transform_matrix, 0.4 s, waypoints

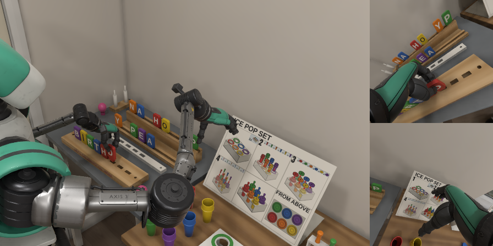R 622 -52 309, 13 11 -99, 99 -4 12, 96, tips 15 -12 123, 21 106 124, 4 106 125, -13 107 122, -28 104 102. L 394 317 102, -1 0 -100, -96 -27 1, 7, tips 15 -35 124, 24 -57 125, 6 -58 125, -10 -42 56, -22 -42 51. Base. Camera -9 -835 993, 46 70 -54, 84 -53 2
right matrix: 0.030 0.992 0.126 0.622 0.993 -0.044 0.110 -0.052 0.114 0.122 -0.986 0.309; gripper: 0.096; thumb: 0.015 -0.012 0.123; index: 0.021 0.106 0.124; middle: 0.004 0.106 0.125; ring: -0.013 0.107 0.122; little: -0.028 0.104 0.102
left matrix: 0.272 -0.962 -0.013 0.394 -0.962 -0.272 -0.002 0.317 -0.001 0.013 -1.000 0.102; gripper: 0.007; thumb: 0.015 -0.035 0.124; index: 0.024 -0.057 0.125; middle: 0.006 -0.058 0.125; ring: -0.010 -0.042 0.056; little: -0.022 -0.042 0.051
base: 0.000 0.000 0.000

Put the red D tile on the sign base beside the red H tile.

right matrix: 0.030 0.992 0.126 0.622 0.993 -0.044 0.110 -0.052 0.114 0.122 -0.986 0.310
left matrix: 0.280 -0.960 0.004 0.395 -0.960 -0.280 -0.020 0.318 0.020 0.002 -1.000 0.099; gripper: 0.000; thumb: 0.016 -0.049 0.119; index: 0.023 -0.050 0.123; middle: 0.005 -0.051 0.122; ring: -0.010 -0.042 0.057; little: -0.021 -0.042 0.051
